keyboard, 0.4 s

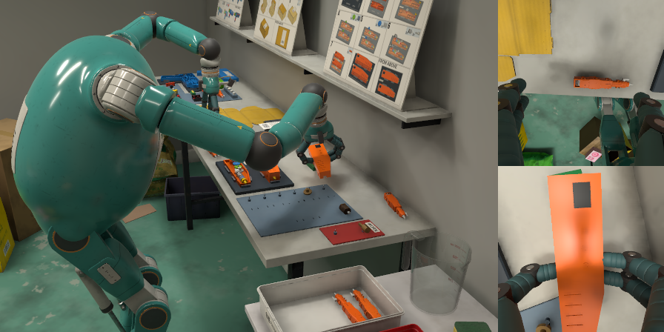R 209 609 1452, 17 94 29, 98 -19 6, 42, tips 0 -31 130, 12 28 130, -12 28 130. L -137 555 1726, -1 100 0, 30 0 -95, 126, tips 0 75 145, 12 -74 147, -12 -74 147. Base. Camera 661, -1 39 92, 100 2 0

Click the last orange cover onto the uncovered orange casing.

R> a102 r16 w5 k3 q6 j4 x15
